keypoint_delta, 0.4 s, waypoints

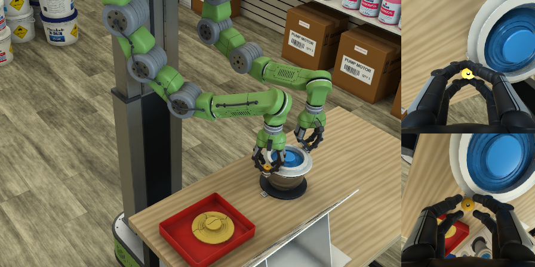R 246 1070 1243, 0 100 0, 97 0 -26, 18, tips 18 -17 147, 18 16 146, -18 17 147, -18 -17 147. L 399 1076 1367, 0 100 0, -99 0 -13, 0, tips 19 1 145, 18 -6 147, -18 -4 145, -18 7 147. Base. Camera 2049, 1 60 80, 100 -2 0

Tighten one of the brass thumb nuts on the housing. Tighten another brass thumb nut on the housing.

R500501501509500470489500529t500502500i500499500m500500500r500502500 L500500499500500500500500500t499493496i500519490m500512494r500482491 B500500500
